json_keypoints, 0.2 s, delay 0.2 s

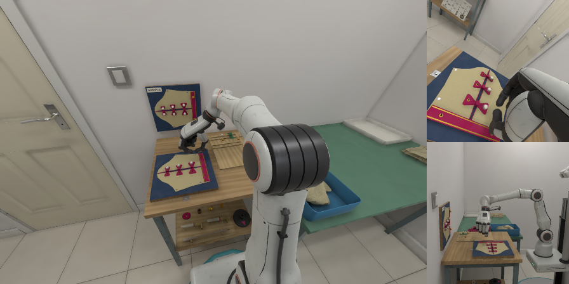R 574 101 84, 1 -1 -100, 16 99 -1, 0, tips 24 51 154, 26 82 156, 9 62 101, -14 57 91, -31 57 81. Base. Head -14 37. Camera 26 136 553, 78 -19 -60, -24 -97 0
{"arm": {"points": [573.1, 102.4, 203.8, 572.8, 91.6, 83.9, 576.0, 111.3, 83.7], "thumb": [24.4, 51.4, 153.9], "index": [25.8, 81.7, 155.9], "middle": [9.0, 62.0, 101.3], "ring": [-13.9, 57.1, 90.8], "little": [-30.6, 56.8, 81.2]}, "base": [0.0, 0.0, 0.000], "head": [-0.238, 0.638]}

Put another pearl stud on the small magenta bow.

{"arm": {"points": [610.9, 7.3, 220.6, 613.8, -8.7, 100.8, 619.4, 19.8, 100.7], "thumb": [24.3, 45.0, 154.8], "index": [24.7, 88.9, 156.2], "middle": [9.0, 62.0, 104.3], "ring": [-13.9, 57.1, 93.8], "little": [-30.6, 55.7, 84.4]}, "base": [0.0, 0.1, 0.000]}
